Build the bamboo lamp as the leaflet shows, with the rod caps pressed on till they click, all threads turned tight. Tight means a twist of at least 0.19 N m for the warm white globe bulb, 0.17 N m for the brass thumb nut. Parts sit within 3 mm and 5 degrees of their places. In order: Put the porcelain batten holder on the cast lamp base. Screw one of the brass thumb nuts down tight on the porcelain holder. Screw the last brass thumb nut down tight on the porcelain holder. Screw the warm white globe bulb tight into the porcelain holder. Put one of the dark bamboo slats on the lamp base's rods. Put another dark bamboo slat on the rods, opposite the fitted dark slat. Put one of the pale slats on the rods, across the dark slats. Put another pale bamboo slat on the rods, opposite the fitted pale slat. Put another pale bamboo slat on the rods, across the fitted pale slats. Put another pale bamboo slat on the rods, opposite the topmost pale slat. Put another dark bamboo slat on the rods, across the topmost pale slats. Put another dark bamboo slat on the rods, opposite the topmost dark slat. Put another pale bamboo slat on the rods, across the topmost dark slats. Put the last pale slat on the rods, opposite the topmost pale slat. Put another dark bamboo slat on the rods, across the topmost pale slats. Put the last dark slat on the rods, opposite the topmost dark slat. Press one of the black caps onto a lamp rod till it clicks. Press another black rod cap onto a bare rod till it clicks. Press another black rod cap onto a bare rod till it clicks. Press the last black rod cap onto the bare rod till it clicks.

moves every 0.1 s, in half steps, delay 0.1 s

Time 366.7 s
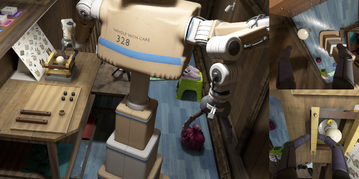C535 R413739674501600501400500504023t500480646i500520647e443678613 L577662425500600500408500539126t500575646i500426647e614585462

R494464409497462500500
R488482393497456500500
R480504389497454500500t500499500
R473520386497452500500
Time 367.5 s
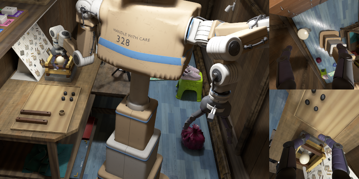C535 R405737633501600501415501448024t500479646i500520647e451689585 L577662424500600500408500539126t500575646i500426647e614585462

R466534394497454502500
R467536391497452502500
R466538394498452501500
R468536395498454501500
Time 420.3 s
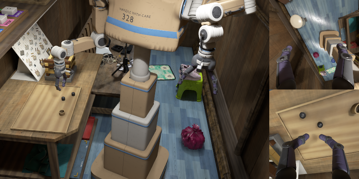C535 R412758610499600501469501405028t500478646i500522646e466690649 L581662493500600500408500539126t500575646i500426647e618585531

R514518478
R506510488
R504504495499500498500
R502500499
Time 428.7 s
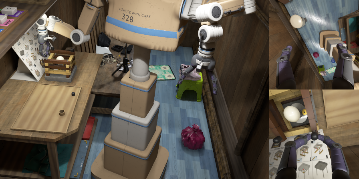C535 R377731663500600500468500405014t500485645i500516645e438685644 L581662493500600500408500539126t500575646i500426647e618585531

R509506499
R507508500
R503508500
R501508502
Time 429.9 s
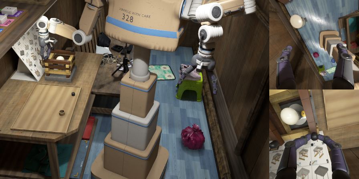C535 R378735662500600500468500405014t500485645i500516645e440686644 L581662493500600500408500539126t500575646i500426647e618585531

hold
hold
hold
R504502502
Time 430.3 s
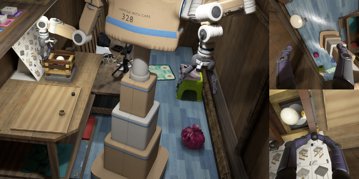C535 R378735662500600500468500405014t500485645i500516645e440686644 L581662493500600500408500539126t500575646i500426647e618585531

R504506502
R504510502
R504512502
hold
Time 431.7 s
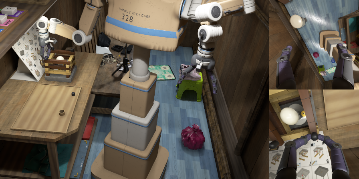C535 R378735662500600500468500405014t500485645i500516646e441686644 L581661493500600500408500539126t500575646i500426647e618585531

R503492500t500497500i500502500
R503490500
R503486500
hold
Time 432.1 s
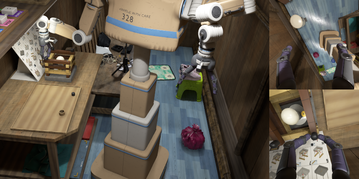C535 R378734662500600500468500405020t500482645i500519646e440686644 L581662493500600500408500539126t500575646i500426647e618585531

hold
R500498503t500499500i500501500
Rt500498500i500502500
Rt500498501
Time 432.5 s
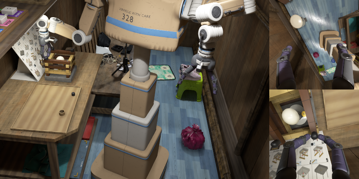C535 R378733662500600500468500405021t500481645i500519646e440686644 L581662493500600500408500539126t500575646i500426647e618585531

Rt500498501
R501490502
R503476500
R510468500498506501500
R527468500500518500500
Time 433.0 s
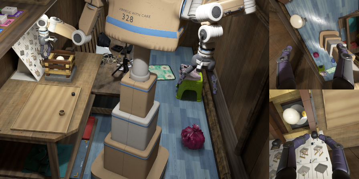C535 R378731662500600500468500405025t500479646i500520646e440686643 L581662493500600500408500539126t500575646i500426647e618585531

R544476500500530500500
R560486499500538500500
R560494499500538500500e559514497
R549496500500532497500e555514512
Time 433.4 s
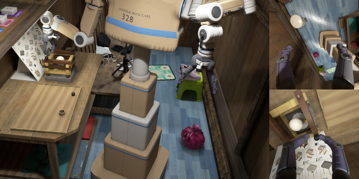C535 R386727662499600500451499413025t500479646i500520646e445687638 L581662493500600500408500539126t500575646i500426647e618585531

R527498500499518498500e533508516
R511500502499508498500e515502507
hold
hold
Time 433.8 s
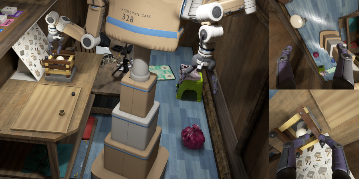C535 R394726661500600500438499422025t500479646i500520646e453689640 L582662493500600500408500539126t500575646i500426647e618585531

R501498502
B501500501
B506501502
B513503504
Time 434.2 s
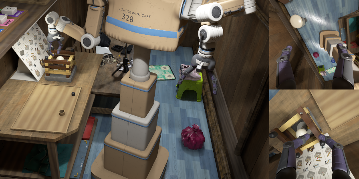C535 R393727661500600500438500422025t500479646i500520646e453689640 L581662493500600500408500539126t500575646i500426647e618585531

B519504507
B525505510
B531506512
B536507514
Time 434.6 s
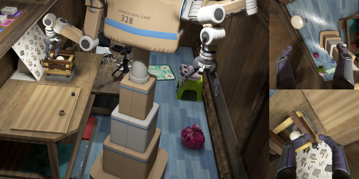C535 R391727651500600500439500421025t500479646i500520646e451689631 L582662487500600500407500537126t500575646i500426647e618585525

B540508515
B544509516
B546509517
B548510518
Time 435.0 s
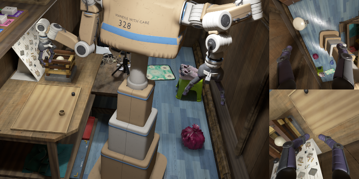C535 R387727629500600500443500418025t500479646i500520646e448689611 L585662473500600500406500533126t500575646i500426647e619585513

B548510519
B547510518
B545509517
B543508516
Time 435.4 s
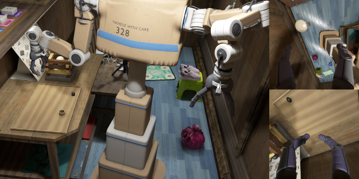C535 R383727601500600500447500415025t500479646i500520646e445689587 L589662456500600500404500528126t500575646i500426647e621585498

B539508515
B535507513
B530506511
B523505509
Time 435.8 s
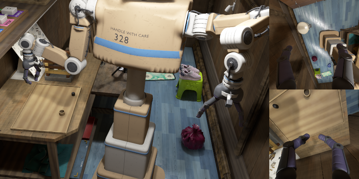C535 R381726576500600500451500413025t500479646i500520646e443689563 L593662440500600500403500524126t500575646i500426647e624585483

B516503507
B510502504
hold
hold
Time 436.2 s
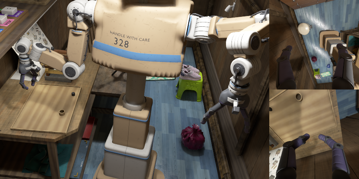C535 R380726567500600500453500412025t500479646i500520646e443689557 L595662436500600500402500522126t500575646i500426647e625585480

hold
hold
hold
R506506513500512500500t500499500i500502500
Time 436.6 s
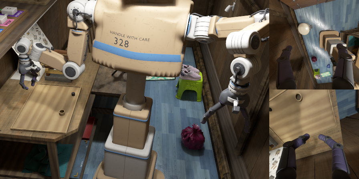C535 R380727567500600500453500412025t500479646i500520646e443689557 L595661436500600500402500522126t500575646i500426647e625585479

R518514529500528500500
R529524548500546500500t500499500
R536530561500558500500
R540534567500568500500
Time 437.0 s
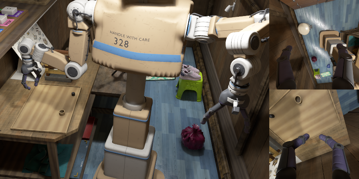C535 R384730572500600500437500422027t500478646i500522646e447689559 L595662436500600500402500522126t500575646i500426647e625585479

R543538570500572500500
R543538570500572500500
R542538573503572500500
R545540574503572500500
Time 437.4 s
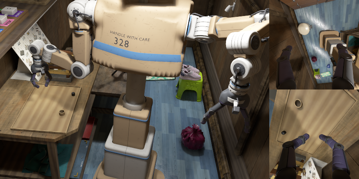C535 R392738586500600499407499463028t500478646i500522646e453689561 L595662436500600500402500522126t500575646i500426647e624585479

R544538569502570499500
R546538565502570499500
R551538562502572499500
R559540556502572499500
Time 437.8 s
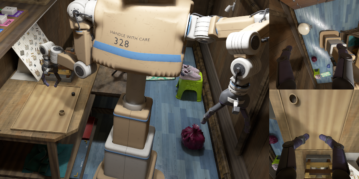C535 R402746601500600499401500515028t500478646i500522646e456689562 L595662436500600500402500522126t500575646i500426647e624585479

R565538550502572499500
R567538543502570499500
R567536536502568499500
R558530527502558499500
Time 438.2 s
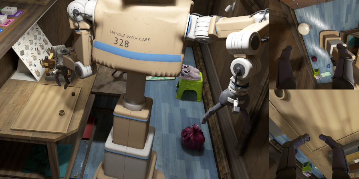C535 R415755612500600499423500563028t500478646i500522646e456689560 L595662436500600500402500522126t500575646i500426647e624585479

R548524522502548499500
R532516514500534500500
R520510511500520500500
R510506507502510499500
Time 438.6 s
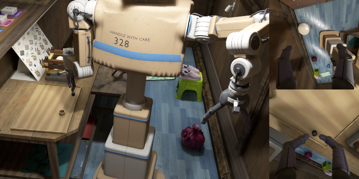C535 R426760616500600500450500587028t500478646i500522646e454689557 L595662436500600500402500522126t500575646i500426647e624585479

R506504505502506499500
hold
hold
hold
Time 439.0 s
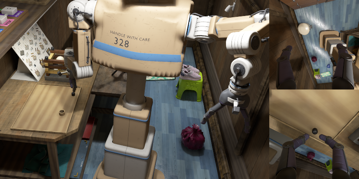C535 R427761617500600500455500589028t500478646i500522646e453689557 L595662436500600500402500522126t500575646i500426647e624585479

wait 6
R498500501
hold
hold
hold
R499520506
R497540507
R496546505
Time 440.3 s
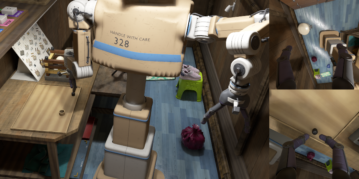C535 R427763617500600500455500589028t500478646i500522646e452689558 L595662436500600500402500522126t500575646i500426647e624585479

R498540504t500505500i500496500
R501524502
R501508502t500505500
Rt500505500i500496500
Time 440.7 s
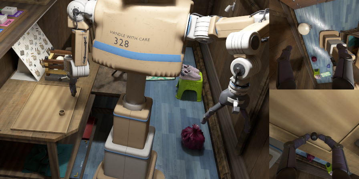C535 R427772618500600500455500589022t500481646i500520646e449689559 L595662436500600500402500522126t500575646i500426647e624585479

Rt500501500i500499500
Rt500506497i500490496
Rt500513494i500480492
Rt500518492i500473488
Rt500518492i500474488
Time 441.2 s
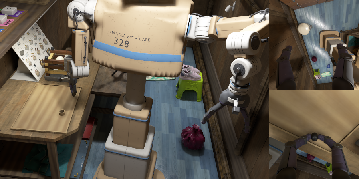C535 R427772618500600500455500589016t500485645i500517646e449689559 L595662436500600500402500522126t500575646i500426647e624585479

R500492503t500519492i500473488
R500482503t500519491i500473487
R500468503i500472487
R498458501t500519491i500471486
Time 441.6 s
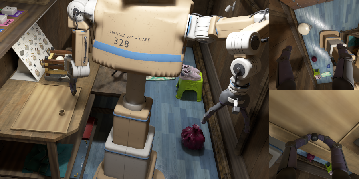C535 R427770618500600500455500589014t500486645i500517646e449689559 L595662436500600500402500522126t500575646i500426647e624585479

R498458501t500520490i500470485
R498466501t500523488i500467482
R500480503i500466481
hold
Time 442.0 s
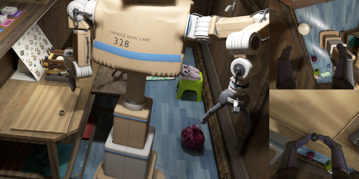C535 R427762617500600501455499589014t500486645i500517645e453689558 L595662436500600500402500522126t500575646i500426647e624585479

hold
hold
R496486518500510500500
R491472536500520500500
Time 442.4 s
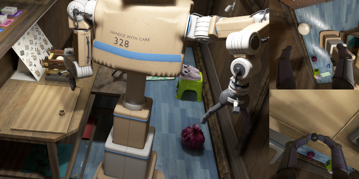C535 R427760619500600500457500590014t500486645i500517645e453689559 L595662436500600500402500522126t500575646i500426647e624585479

R486452559500532500500
R481438577497542500500
R478428589498548501500
R477428592500550500500
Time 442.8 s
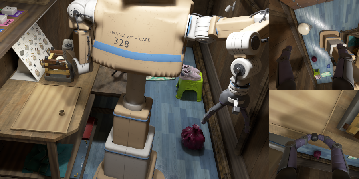C535 R424750631500600500480500598014t500486645i500517645e452690569 L595662436500600500402500522126t500575646i500426647e624585479

R478428589500550500500
R476430588499548498500
R477440578500542500500
R481456563500532500500
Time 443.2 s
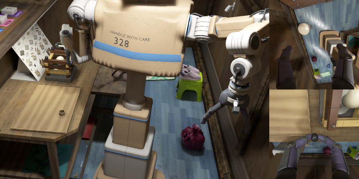C535 R419735649500600500515500599014t500486645i500517645e448686589 L595662436500600500402500522126t500575646i500426647e624585479

R485472545500522500500
R488484528500514500500
R493490517500508500500
R496494512502504499500
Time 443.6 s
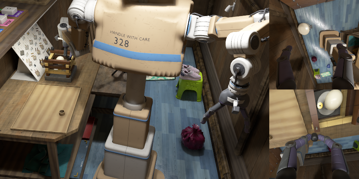C535 R416730657500600500530500595014t500486645i500517645e443681599 L595662436500600500402500522126t500575646i500426647e624585479

hold
R500498503501502502500t500520490i500469484
Rt500514494i500477490
Rt500509497i500484494
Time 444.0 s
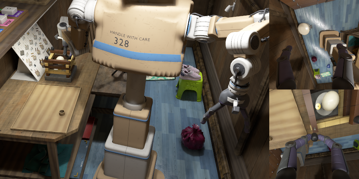C535 R415730659500600501532500595014t500486645i500517645e442680600 L595662436500600500402500522126t500575646i500426647e624585479

hold
Rt500510496
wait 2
R498500501
R495502503
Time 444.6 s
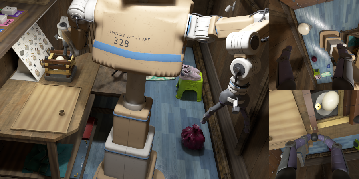C535 R415730658500600501532499595015t500485646i500517646e442680600 L595662436500600500402500522126t500575646i500426647e624585479

R489502505
R487502506
R489502505
R492504506
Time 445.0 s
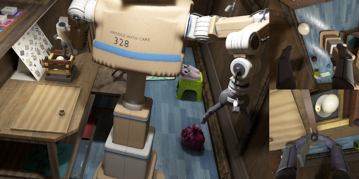C535 R413731659500600500532500595015t500485646i500517646e441680600 L595662436500600500402500522126t500575646i500426647e624585479

R493506505
R495508503
R497508502
R500508503
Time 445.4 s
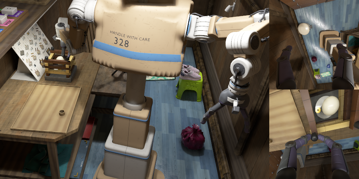C535 R412732660500600500532500595015t500485646i500517646e439679601 L595662436500600500402500522126t500575646i500426647e624585479

R501498502t500513494i500481492
Rt500516493i500478490
R500500503
hold
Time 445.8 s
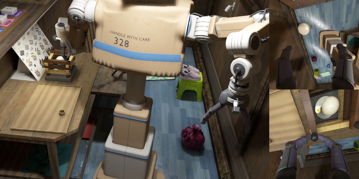C535 R412732660500600501532499595015t500485645i500516645e439679601 L595662436500600500402500522126t500575646i500426647e624585479

hold
hold
R500498500t500515494i500478491
R503490500t500510496i500485494
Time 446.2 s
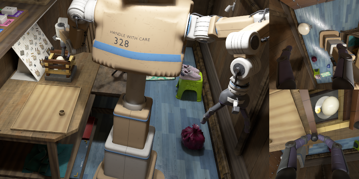C535 R412732660500600501532499595015t500485645i500516645e439679601 L595662436500600500402500522126t500575646i500426647e624585479

R507484500
R517486496
R521492495
R517498496
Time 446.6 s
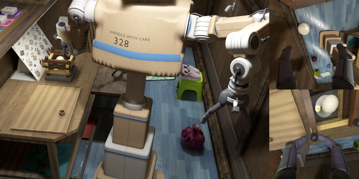C535 R414730659500600501532499595015t500485645i500517646e441680601 L595662436500600500402500522126t500575646i500426647e624585479

hold
R500500500499500498500
hold
R500498503
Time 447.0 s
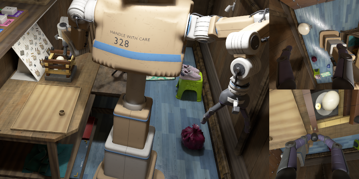C535 R415730658500600500532499595015t500485645i500517646e442680600 L595662436500600500402500522126t500575646i500426647e624585479

hold
hold
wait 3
R495502503
R492502506
